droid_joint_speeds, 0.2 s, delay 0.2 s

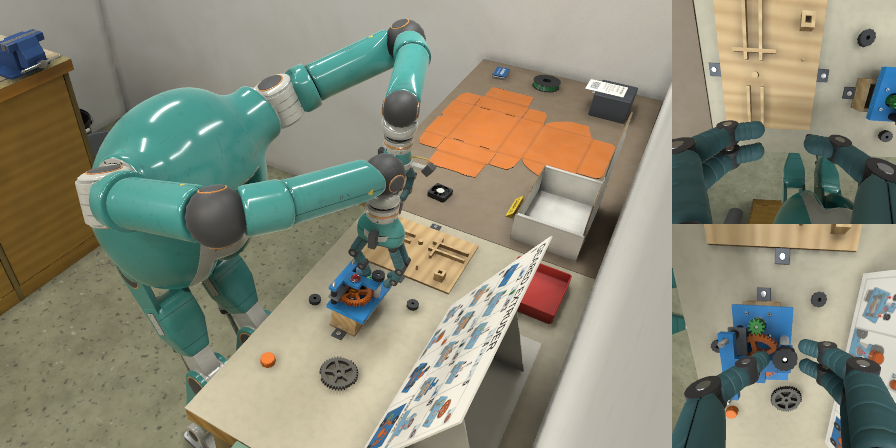R joints 131 35 -90 82 112 -83 61, 499 35 968, 0 0 -100, 98 20 0, 30, tips 0 -24 145, 12 23 146, -12 23 147. L joints 128 83 -89 122 -69 85 -19, 415 217 986, 0 0 -100, 11 -99 0, 36, tips 0 27 129, 12 -25 131, -12 -26 130. Torso joints 409. Base. Camera 937 -683 1783, -46 62 -64, 80 61 1

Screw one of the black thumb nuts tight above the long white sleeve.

[-0.02, 0.01, 0.01, -0.01, 0.03, -0.02, -0.02, 0.87, 0.000, 0.003, 0.000, 0.000, 0.002, 0.000, 0.000, 0.007, 0.000, 0.00, 0.00, 0.00, 0.00, 0.00, 0.00, 0.00, 0.71, 0.000, 0.000, 0.000, 0.000, 0.000, 0.000, 0.000, 0.000, 0.000, 0.000, 0.000, 0.000, 0.00]
